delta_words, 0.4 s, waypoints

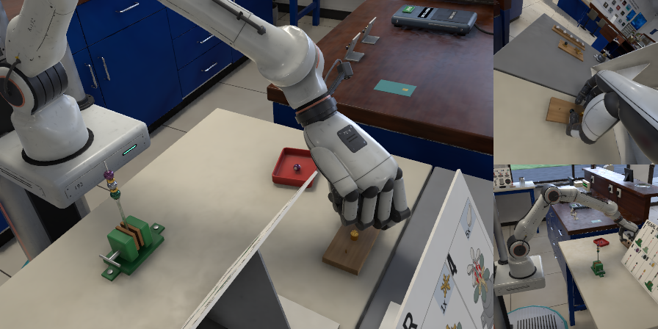R 153 552 544, 2 100 -3, 65 -4 -76, 11, tips 24 44 155, 25 90 156, 9 62 105, -14 57 94, -30 55 85. Camera 579, -5 61 79, 100 8 0

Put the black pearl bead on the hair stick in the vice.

R left 1 down 14 near 1 open 1t500500500i500500500m500500500r500500499l500500500
